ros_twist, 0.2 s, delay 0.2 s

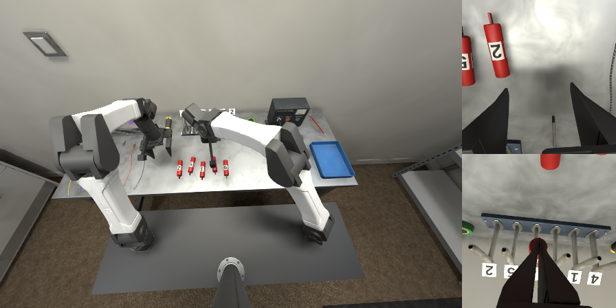R 450 64 114, 63 0 -78, -1 100 -1, 2. L 399 297 81, -3 -5 -100, -9 100 -4, 75. Camera 22 -3 691, 52 -2 -85, -4 -100 0

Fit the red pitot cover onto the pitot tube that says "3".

right_twist: {linear: {x: 0.012, y: 0.000, z: -0.001}, angular: {x: 0.01, y: 0.01, z: 0.00}}
right_gripper: {position: 0.000}
left_twist: {linear: {x: 0.000, y: 0.000, z: 0.000}, angular: {x: 0.00, y: 0.00, z: 0.00}}
left_gripper: {position: 0.075}
